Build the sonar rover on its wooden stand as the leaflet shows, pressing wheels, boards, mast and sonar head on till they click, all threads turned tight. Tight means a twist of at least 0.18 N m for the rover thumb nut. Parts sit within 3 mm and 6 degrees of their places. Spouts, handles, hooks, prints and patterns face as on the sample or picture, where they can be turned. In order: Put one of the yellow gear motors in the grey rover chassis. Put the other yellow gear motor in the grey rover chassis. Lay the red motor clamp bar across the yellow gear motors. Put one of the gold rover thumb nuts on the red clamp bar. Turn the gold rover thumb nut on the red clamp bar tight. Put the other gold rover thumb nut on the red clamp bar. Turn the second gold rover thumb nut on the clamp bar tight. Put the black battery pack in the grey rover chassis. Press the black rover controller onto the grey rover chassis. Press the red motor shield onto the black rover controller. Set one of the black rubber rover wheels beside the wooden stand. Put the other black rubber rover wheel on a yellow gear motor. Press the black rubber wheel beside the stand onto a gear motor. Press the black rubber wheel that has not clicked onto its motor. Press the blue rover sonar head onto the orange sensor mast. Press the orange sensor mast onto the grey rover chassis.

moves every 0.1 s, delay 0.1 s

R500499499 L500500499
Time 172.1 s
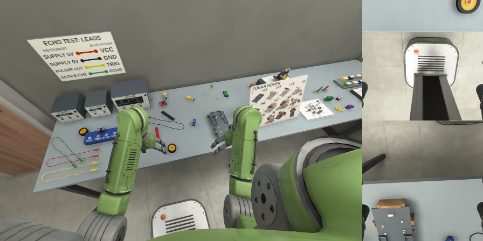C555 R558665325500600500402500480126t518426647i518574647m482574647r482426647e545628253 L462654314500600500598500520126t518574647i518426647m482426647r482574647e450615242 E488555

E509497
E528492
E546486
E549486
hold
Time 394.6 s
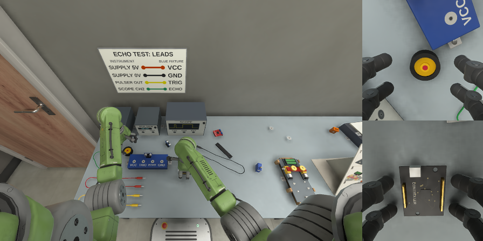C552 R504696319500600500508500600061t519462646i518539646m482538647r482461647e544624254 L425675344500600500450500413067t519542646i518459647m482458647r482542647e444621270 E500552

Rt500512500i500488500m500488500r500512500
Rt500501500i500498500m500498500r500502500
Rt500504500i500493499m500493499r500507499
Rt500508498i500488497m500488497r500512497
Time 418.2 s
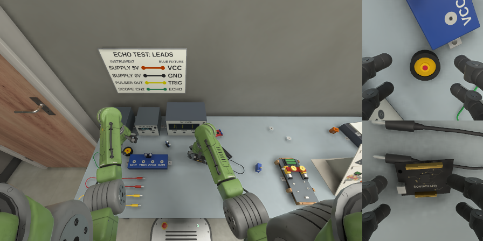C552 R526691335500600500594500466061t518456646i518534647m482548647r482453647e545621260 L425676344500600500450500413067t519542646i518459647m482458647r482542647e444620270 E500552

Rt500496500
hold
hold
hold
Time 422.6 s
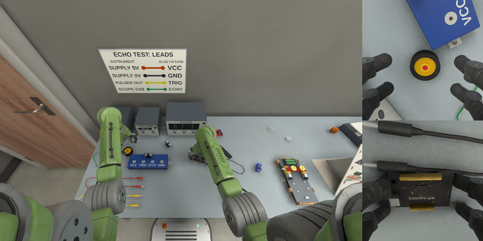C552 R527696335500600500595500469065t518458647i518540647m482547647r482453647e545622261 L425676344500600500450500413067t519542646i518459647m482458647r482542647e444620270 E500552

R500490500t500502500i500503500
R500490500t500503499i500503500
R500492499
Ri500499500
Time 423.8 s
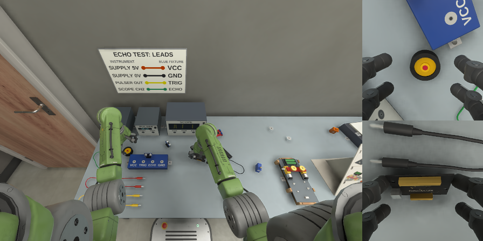C552 R527692336500600500595500469066t518457647i518539647m482547647r482453647e545621261 L425676344500600500450500413067t519542646i518459647m482458647r482542647e444620270 E500552

Rt499507499i500502500
hold
Rt501501500i500495501
Rt502500500i500494500
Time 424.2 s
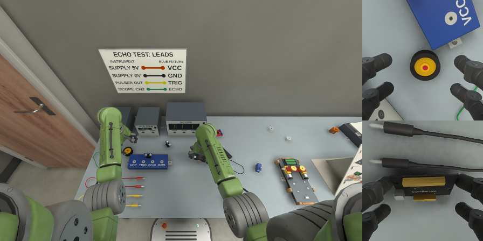C552 R527693336500600500595500469066t518461647i518544646m482547647r482453647e545621261 L425676344500600500450500413067t519542646i518459647m482458647r482542647e444620270 E500552

Ri500493500
Rt502501500i500493500
Rt501503500i500493500
Rt499505499i500493499
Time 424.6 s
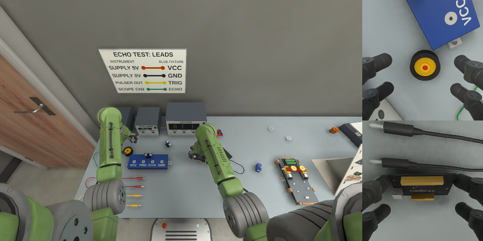C552 R527693336500600500595500469066t520459647i518540647m482547647r482453647e545621261 L425676344500600500450500413067t519542646i518459647m482458647r482542647e444620270 E500552

hold
hold
hold
hold
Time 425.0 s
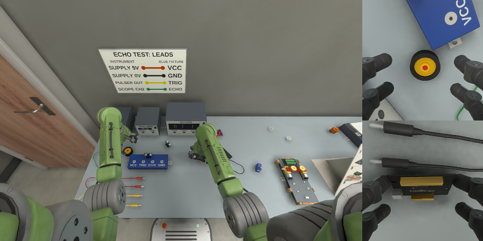C552 R527693336500600500595500469065t519459646i518540647m482547647r482453647e545621261 L425676344500600500450500413067t519542646i518459647m482458647r482542647e444620270 E500552

R501503500
R501507500
R501509500
R500509500
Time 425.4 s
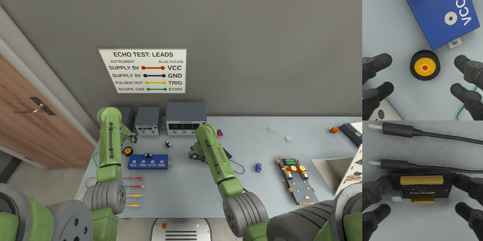C552 R527694336500600500595500469065t519459646i518540647m482547647r482453647e545621261 L425676344500600500450500413067t519542646i518459647m482458647r482542647e444620270 E500552

R500505500
hold
hold
hold
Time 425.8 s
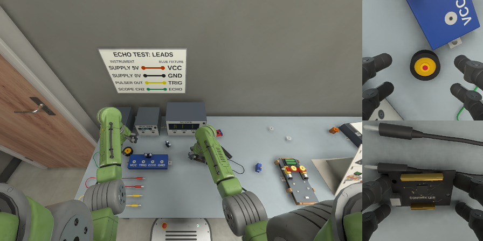C552 R527696336500600500595500469065t519459646i518541646m482547647r482453647e545622262 L425676344500600500450500413067t519542646i518459647m482458647r482542647e444620270 E500552

hold
R500496499
R500492499
R501490500
R501490500
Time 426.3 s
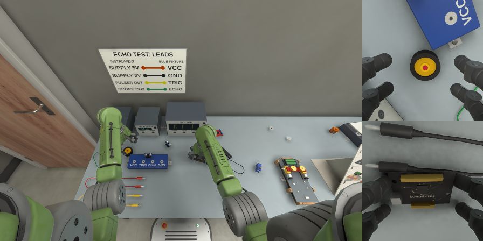C552 R527695336500600500595500469065t519459646i518540646m482547647r482453647e545621261 L425676344500600500450500413067t519542646i518459647m482458647r482542647e444620270 E500552

hold
R500497499
hold
hold
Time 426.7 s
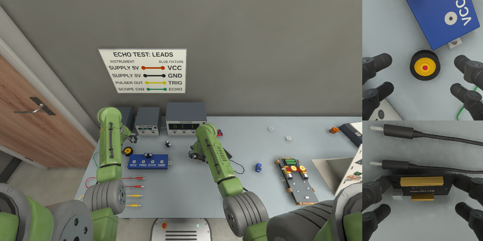C552 R527693336500600500595500469065t519459646i518540646m482547647r482453647e545621261 L425676344500600500450500413067t519542646i518459647m482458647r482542647e444620270 E500552

R501492499
R501484499
R503478500500499500500
R507475500
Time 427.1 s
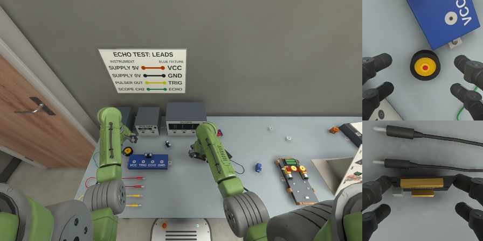C552 R528689336500600500595500469065t519459646i518540646m482547647r482453647e545619261 L425676344500600500450500413067t519542646i518459647m482458647r482542647e444620270 E500552

R520474503500498500500
R532475505
R541477507500498500500
R543480507499497500500e508501507 Le500499501
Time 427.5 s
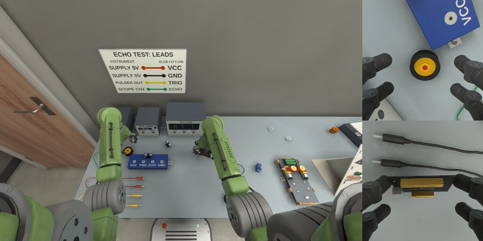C552 R535679338500600501596500471065t519459646i518540646m482547647r482453647e547616261 L425676344500600500450500413067t519542646i518459647m482458647r482542647e444620270 E500552

R545482506499497500500
R546483505500497500500
R546482504
R545482502500498499500
